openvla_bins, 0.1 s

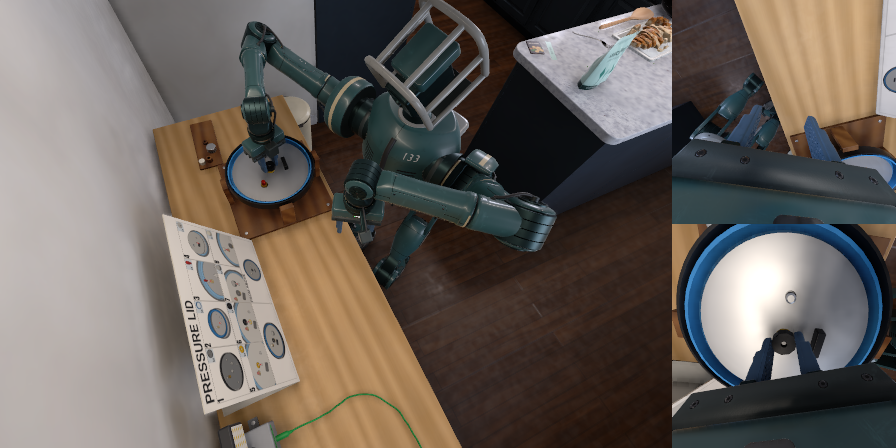R -201 -179 971, -3 47 88, 72 -60 35, 30. L 45 13 796, -3 47 88, -99 -12 3, 60. Base. Camera 901, 3 -47 -88

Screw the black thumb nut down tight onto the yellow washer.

128 128 128 127 148 165 0 128 128 128 128 128 128 140 128 128 128
